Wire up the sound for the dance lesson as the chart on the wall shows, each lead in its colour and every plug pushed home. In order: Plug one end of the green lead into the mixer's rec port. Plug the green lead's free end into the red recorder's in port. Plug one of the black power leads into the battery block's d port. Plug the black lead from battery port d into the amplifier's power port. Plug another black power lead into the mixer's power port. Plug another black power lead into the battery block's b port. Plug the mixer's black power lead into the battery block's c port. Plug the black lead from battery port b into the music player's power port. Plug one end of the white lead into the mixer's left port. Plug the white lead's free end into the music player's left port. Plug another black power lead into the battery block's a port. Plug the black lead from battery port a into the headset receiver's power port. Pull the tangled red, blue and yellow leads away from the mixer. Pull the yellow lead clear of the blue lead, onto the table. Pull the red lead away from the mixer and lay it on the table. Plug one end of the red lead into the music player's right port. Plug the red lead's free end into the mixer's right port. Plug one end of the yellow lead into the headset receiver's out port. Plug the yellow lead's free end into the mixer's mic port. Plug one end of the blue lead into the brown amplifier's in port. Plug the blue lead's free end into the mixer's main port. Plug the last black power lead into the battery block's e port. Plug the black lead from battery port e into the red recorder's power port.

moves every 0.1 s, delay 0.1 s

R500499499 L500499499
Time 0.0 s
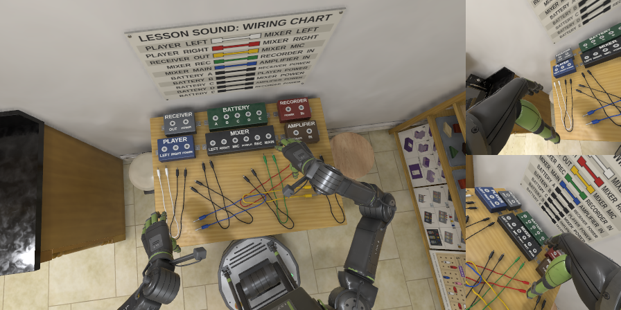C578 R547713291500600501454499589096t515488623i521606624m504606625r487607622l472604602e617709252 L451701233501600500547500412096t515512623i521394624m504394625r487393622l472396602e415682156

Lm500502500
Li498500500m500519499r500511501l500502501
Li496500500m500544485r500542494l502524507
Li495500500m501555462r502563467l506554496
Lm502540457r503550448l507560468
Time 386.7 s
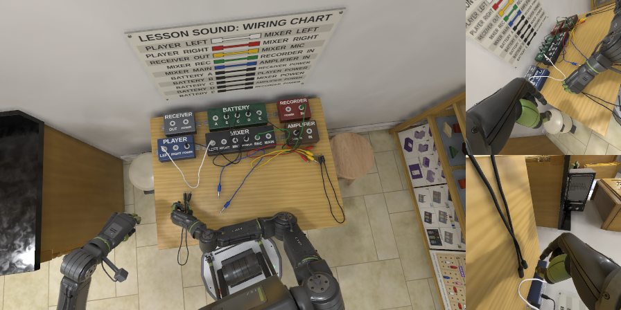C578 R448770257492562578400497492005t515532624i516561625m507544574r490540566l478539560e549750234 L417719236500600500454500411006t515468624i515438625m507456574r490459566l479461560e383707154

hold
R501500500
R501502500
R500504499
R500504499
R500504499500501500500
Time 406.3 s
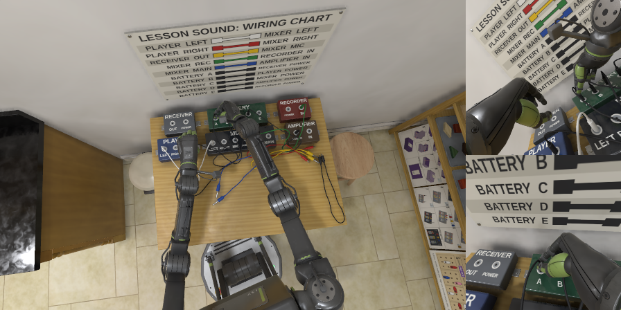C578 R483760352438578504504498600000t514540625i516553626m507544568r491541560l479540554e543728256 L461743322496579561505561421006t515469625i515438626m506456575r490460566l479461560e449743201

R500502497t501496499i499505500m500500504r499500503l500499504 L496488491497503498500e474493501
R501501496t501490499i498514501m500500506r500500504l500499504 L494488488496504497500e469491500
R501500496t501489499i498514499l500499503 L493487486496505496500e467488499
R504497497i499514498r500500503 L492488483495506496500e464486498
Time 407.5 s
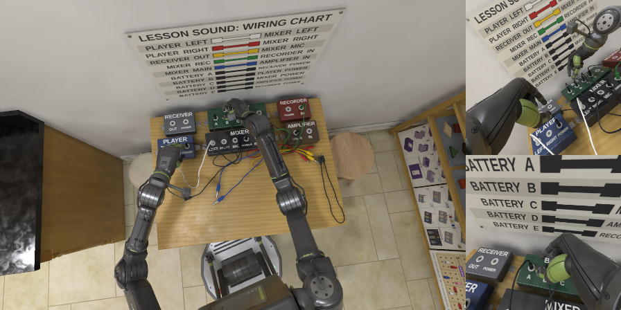C578 R494749348442582499499500600007t515532624i515563626m507544574r490540566l479539559e553730256 L451730301521590538491540409006t515469625i515438626m506456575r490460566l479461560e413729196

R549476477501486491500t501504499i501495499m500500499r500500499 L490491478491508497500
R551478476501485490500t501508498i502490497m500500497r500500497l500500498 L490491479492508497500
R552479475502486490500t500499500i500501500m499500500r500499500l500500501 L490491479491508497500
R552480475502486490500t499496501r500500501l500500501 L489492478491508497500
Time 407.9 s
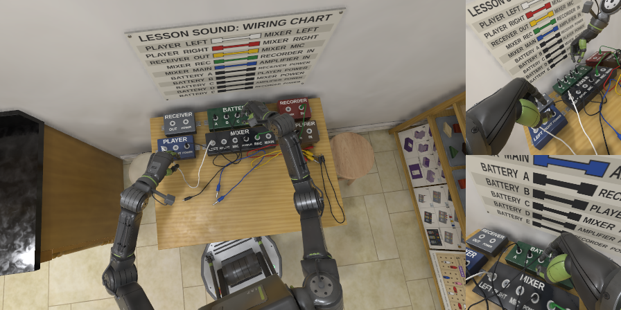C578 R514740339455589491480499598000t516536623i516557624m507544573r490540565l479539559e569730256 L447726292530593523481530406006t515469625i515438626m506456575r490460566l479461560e406725194

R552481475503485490500m500500502 L489492478491508497500
R552482474503485490500 L489492478491508498500
R552482474504485490500 L489492479491508498500
R552482474505485490500 L490493480491508498500
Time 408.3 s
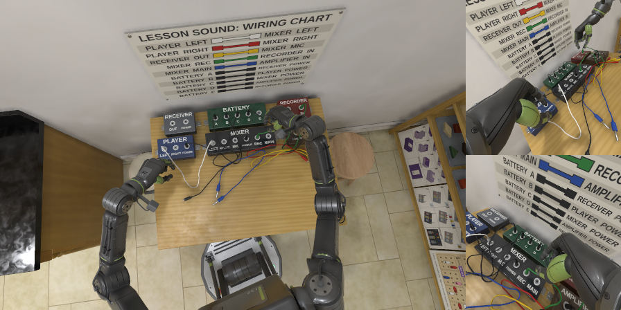C578 R537732328471595488460499592005t515532624i516561625m506544574r490540566l478539560e586727253 L443723282535593507471518406006t515469625i515438626m506456575r490460566l479461560e402720192

R552483474505486491500 L491494481492507498500
R553484474505486491500 L492494482493506499500
R552484473505486492500 L492495484493506499500
R548485475506487492500 L493496486494505499500
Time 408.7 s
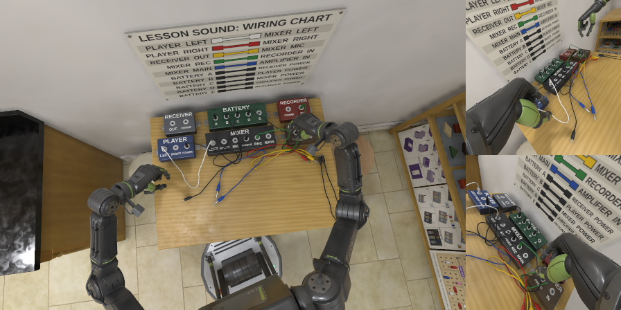C578 R560725317488599492441500581006t515532624i516562625m506544574r490540566l478539560e603723246 L439721273538592492462508408006t515469625i515438626m506456575r490460566l479461560e399717191

R542487478506488493500 L494496488495504499500
R533490482504490495500 L495497490496503500500
R524493487503493497500 L496498492497503500500
R513496492 L497499495
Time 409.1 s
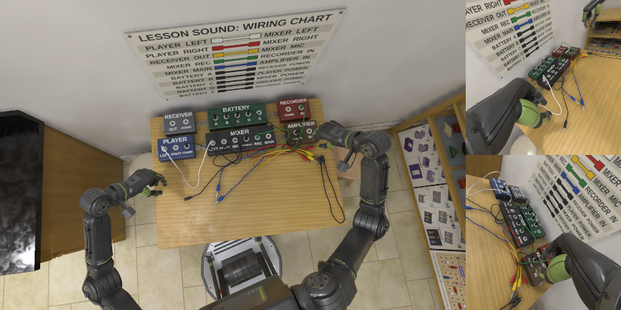C578 R579720308498600499428500569006t515532624i516562625m506544574r490540566l478539560e614719237 L437719268538591483456501410006t515469625i515438626m506456575r490460566l479461560e398715191

R504498497500499499500
hold
hold
R500498498
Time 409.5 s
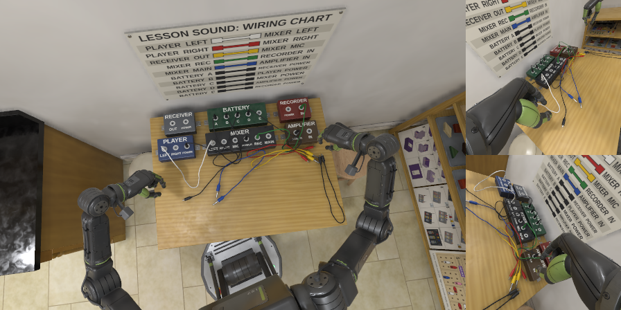C578 R582719307500600500426500567006t515532624i516562625m506544574r490540566l478539560e616718236 L436719267537591481454500411006t515469625i515438626m506456575r490460566l479461560e398714191

hold
L502496498501499502500
L504492497503496506500
L507493497505492510500
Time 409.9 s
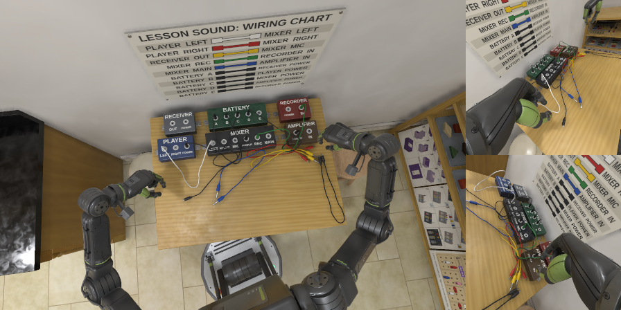C578 R583719307500600500426500567006t515532624i516562625m506544574r490540566l478539560e616718236 L437719267537591481455500411006t515469625i515438626m506456575r490460566l479461560e398714191

L510499496507489515500
L513506495508487519500
L516511496508485523500
L518516496507483526500
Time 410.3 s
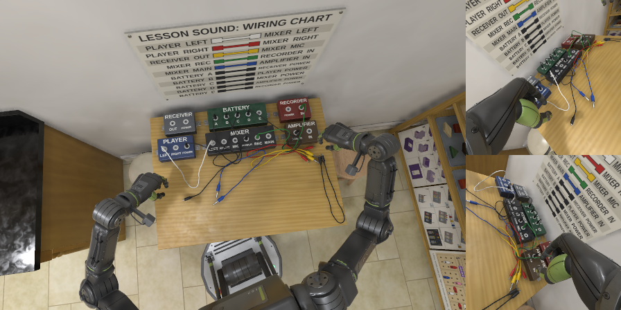C578 R583719307500600500426500567006t515532624i516562625m506544574r490540566l478539560e616718236 L440719266518598494469500405006t515469625i515438626m506456575r490460566l479461560e396713189

L518520497506483527500
L518523498505483527500
L518526498503483527500
L516527498501484525500
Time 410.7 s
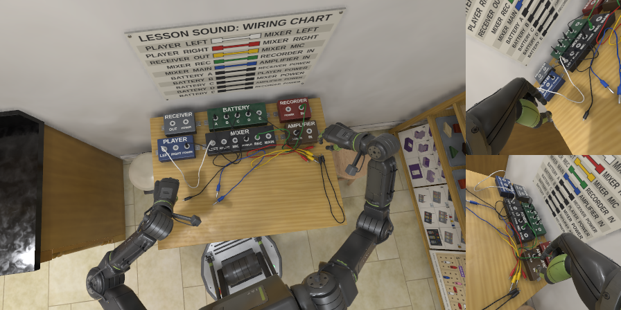C578 R583719307500600500426500567006t515532624i516562625m506544574r490540566l478539560e616718236 L447728266478598502494501400006t515469625i515438626m506456575r490460566l479461560e401713197

L513526499500486521500
L512525499499489519500e527493526
L513528498497490518500e523467532
L512533499496489518500e530454537
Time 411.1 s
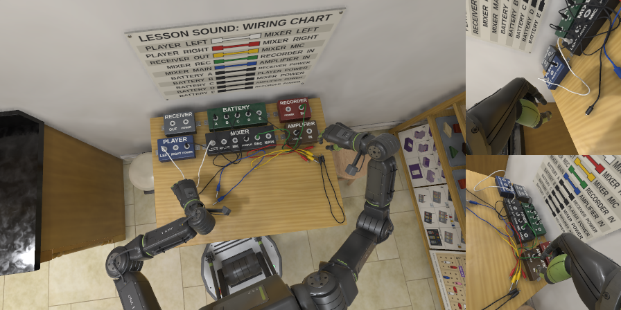C578 R583719307500600500426500567006t515532624i516562625m506544574r490540566l478539560e616718236 L452740266448585494515502401006t515469625i515438626m506456575r490460566l479461560e414713209

L509536500496488517500e540464533
L507539499497490515500e543488523
L506539499497492512500e539508513
L504534498498495507500e528520504
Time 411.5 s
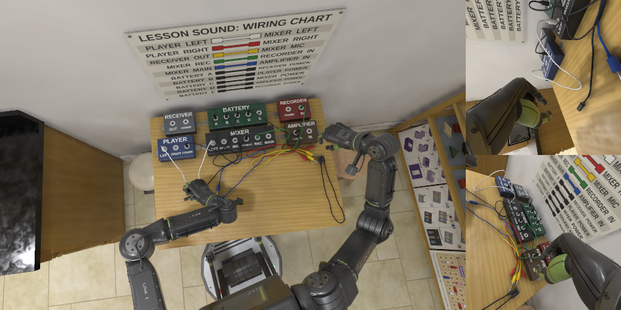C578 R583719307500600500426500567006t515532624i516562625m506544574r490540566l478539560e616718236 L456755266430568479531503405006t515469625i515438626m506456575r490460566l479461560e430700223

L503526498499497504500e517523498
L501519498e510520496
L500514498e505515496
L500507499
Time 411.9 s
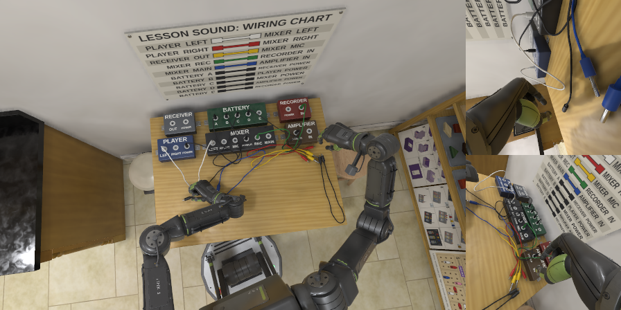C578 R582719307500600500426500567006t515532624i516562625m506544574r490540566l478539560e616718236 L457767265426561473536504407006t515469625i515438626m506456575r490460566l479461560e439709223

hold
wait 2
L499499498500500500500
hold
hold
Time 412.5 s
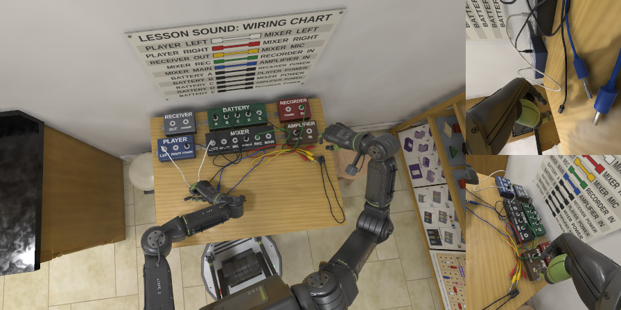C578 R583719307500600500426500567006t515532624i516562625m506544574r490540566l478539560e616718236 L457769265426562474536504407006t515469625i515438626m506456575r490460566l479461560e439710222

L499499499
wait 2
L499500498
L498505499
L498511499e503512496
L498516499e503518493
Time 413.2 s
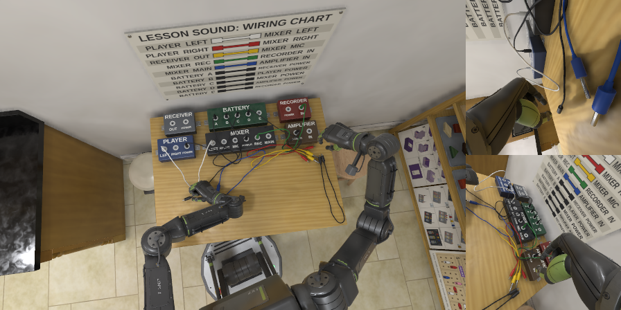C578 R583719307500600500426500567006t515532624i516562625m506544574r490540566l478539560e616718236 L456771265426562474536504407006t515469625i515438626m506456575r490460566l479461560e439711222

L498518499e504520492
L499515499e505517493
L500511498e504513494
L500508499e504510496
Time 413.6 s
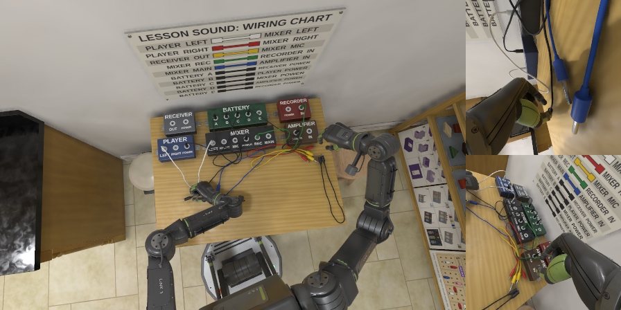C578 R582719307500600500426500567006t515532624i516562625m506544574r490540566l478539560e616718236 L456778265426561473536503407006t515469625i515438626m506456575r490460566l479461560e440719219

L500506499e504509496
L500504499e503507496
L499503498e502506497
Lt502500500e501504498
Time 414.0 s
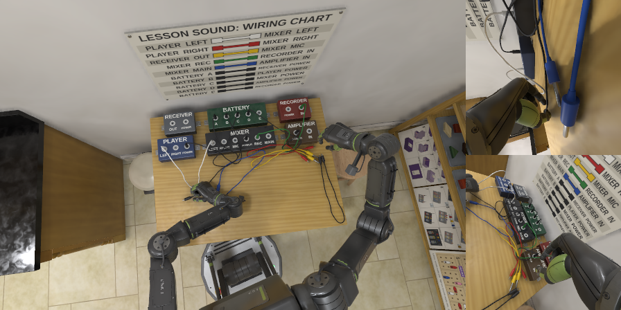C578 R583719307500600500426500567006t515532624i516562625m506544574r490540566l478539560e616718236 L456781265426561474536504407006t513468625i515438626m506456575r490460566l479461560e441723217

hold
hold
R499499499 Lt503499500
Lt503494500i501505500
Lt502494500
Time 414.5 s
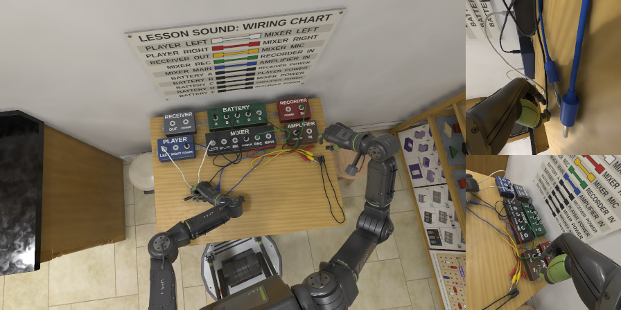C578 R583719307500600500426500567006t515532624i516562625m506544574r490540566l478539560e616718236 L456781265425561474536504407006t513469625i515438626m506456575r490460566l479461560e441723216

Lt502493500i501506500
Lt501494500i501508500
Lt501494499i501508499
Lt501494500i501510498
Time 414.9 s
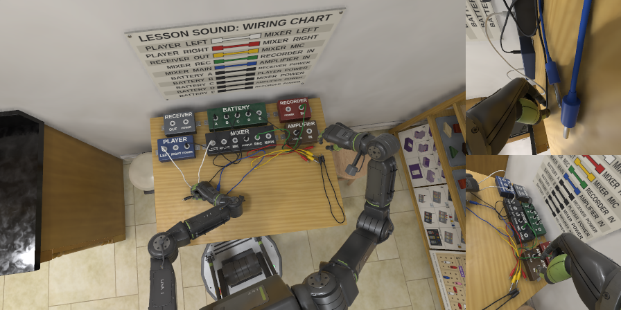C578 R583719307500600500426500567006t515532624i516562625m506544574r490540566l478539560e616718236 L456780266425561474536504407000t514462625i516442627m506456575r490460566l479461560e441723216

Lt501494499i502510497
Lt501493500
Lt501496499m500500499
Lt502491497i502514496m500500498r500500498l500500499
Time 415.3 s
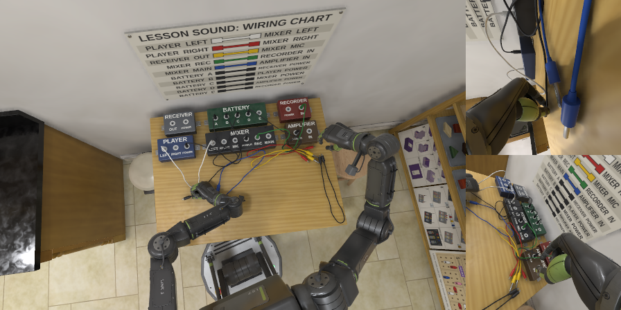C578 R583719307500600500426500567006t515532624i516562625m506544574r490540566l478539560e616718236 L456780266425561474536504407000t514459626i516444627m506456575r490460566l479461560e441723216

Lt502485494i503521493m500500497r500500497l501500497
Lt503483494i504521492m500500497
Lt502483494m500500497r500500497l501499497
Lm500500497r500500497
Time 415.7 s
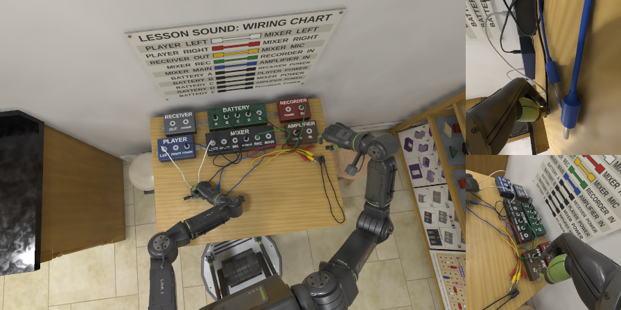C578 R582719307500600500426500567006t515532624i516562625m506544574r490540566l478539560e616718236 L456780266425561474536504407000t514460625i516446626m506456571r490460563l479461557e441723216

Lm500500497l500500498
Lm500500497r500500497l500500498
Lm500500497l500500498
Lt503482493i504520492m500500497r500500497l500499498
L499501497i504521492m500500497l500499498
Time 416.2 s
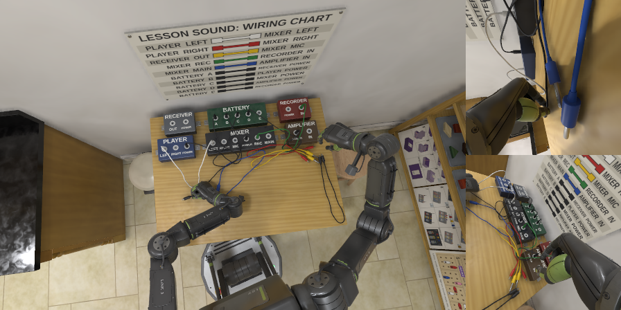C578 R583719307500600500426500567006t515532624i516562625m506544574r490540566l478539560e616718236 L456780266425561474536504407000t514460625i516445626m506456567r491460560l479460554e441723216

L499498497m500500497r499499498e500504498
L499495497m500499498l500499498e499505497
L499492498t502483494i503518493e499502498
L499489499t501487496i502513495m500499499r500499499e499497502
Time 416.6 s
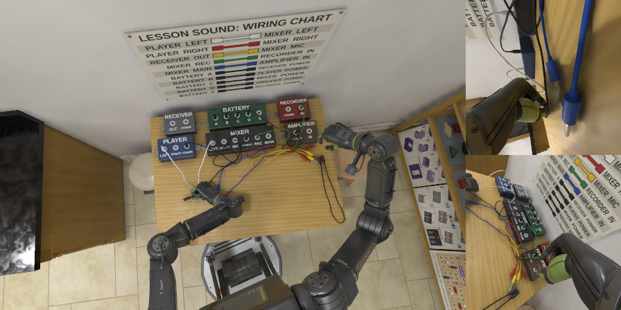C578 R582719307500600500426500567006t515532624i516562625m506544574r490540566l478539560e616718236 L456780265426561474536503407000t514461625i516447626m506456563r490459557l478459552e440725216

L500488499t500489497i500512496m500500501r500498500l500500501e499492505
L500488499e499489507
L499489499t501489497r500500501e499488507
L499493499m500500501
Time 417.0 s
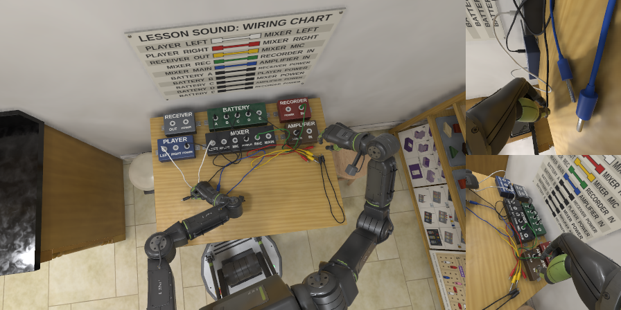C578 R583719307500600500426500567006t515532624i516562625m506544574r490540566l478539560e616718236 L456775265426561474536504407000t514461626i516446626m506455564r490457557l478458552e439722217

hold
Ll501501501
hold
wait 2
L500499499
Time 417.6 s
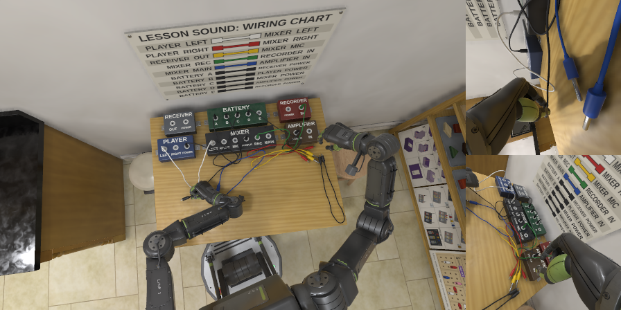C578 R583719307500600500426500567006t515532624i516562625m506544574r490540566l478539560e616718236 L456774265426561474536504407000t514461626i516446626m506455565r490458558l479459553e438720218

hold
L500499499
hold
Lm500500501
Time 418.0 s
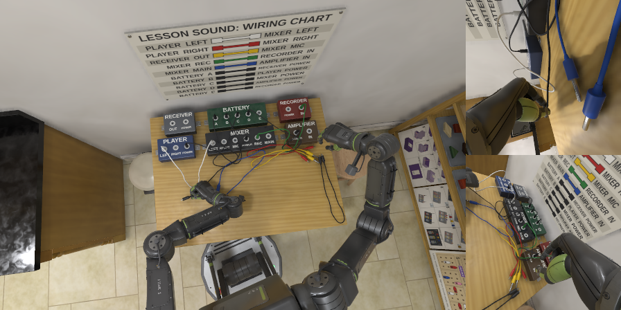C578 R583719307500600500426500567006t515532624i516562625m506544574r490540566l478539560e616718236 L456774265426561474536504407000t514461626i516446626m506455565r490458558l479459553e438720218

hold
L500497499
L499494499e501491505
L499490499e500484508
L499488498500500499500e498482508
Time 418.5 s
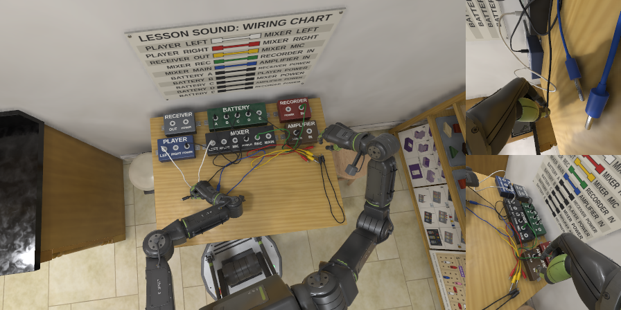C578 R582719307500600500426500567006t515532624i516562625m506544574r490540566l478539560e616718236 L456772266426561474536504407000t514461626i516446626m506455565r490458558l479459553e438718219

L498484497501500497500e494480507
L496478496501499496500e489476506
L494473495503499492500e481476503
L491469494505499487500e470479496
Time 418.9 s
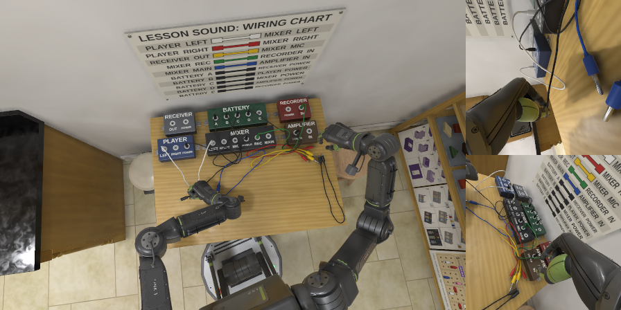C578 R583719307500600500426500567006t515532624i516562625m506544574r490540566l478539560e616718236 L456765265429566475536503407000t514461626i516446626m506455565r490458558l479459553e435709222

L488467492506499483500t501487496i502514495m500500499e462482489
L486467490508498478500t502486496i503515495r500499499l500499499e456479483
L486469489509498475500t502484495i503517494m500500498e454472479
L487472489510498474500t502483494i503518493l500499499e454472473
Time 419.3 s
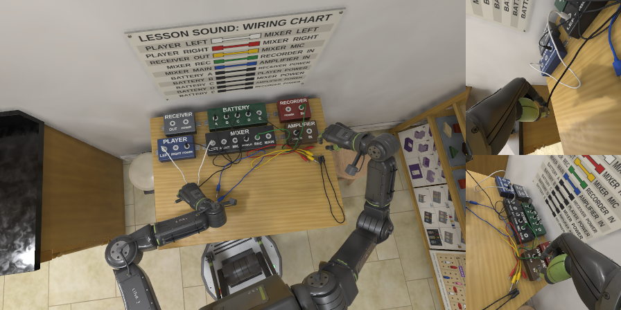C578 R582719307500600500426500567006t515532624i516562625m506544574r490540566l478539560e616718236 L451752262451586483539503408000t515460626i517446626m506455565r490458557l478459552e418700217

L489477490510498473500t502482493i503520492r500500499e457486466
L489480491510498472500t502481493m500500499l500500499e458499458
L489483491511498472500e462511452
L488485491512498472500
